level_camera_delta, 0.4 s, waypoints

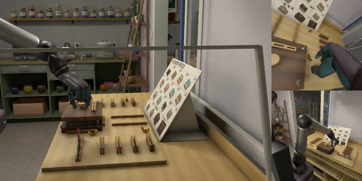R -213 300 1031, 0 100 0, 97 0 -26, 15, tips 15 25 123, 16 69 125, 6 43 74, -10 41 66, -22 39 59. Base. Camera 427, 0 23 97, 100 1 0

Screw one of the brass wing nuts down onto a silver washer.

R539523484500538500485t501515497i502484497m500501498r500500499l501500499 B500500500
